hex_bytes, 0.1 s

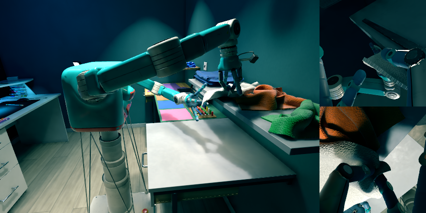R 281 161 654, 16 99 -2, -99 16 4, 2, tips 0 -6 121, 85 0 117, 0 9 122, -82 0 120. L 209 271 810, 42 -15 -90, 87 35 35, 33, tips 0 24 123, 92 0 112, 0 -23 124, -95 0 110. Base. Camera 1298, -1 33 94, 100 3 0

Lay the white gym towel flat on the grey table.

800800800800800800FFF800800800800800800800800800800800800800800800800800800D0B8007E98008008008008008187F4800800800800800800
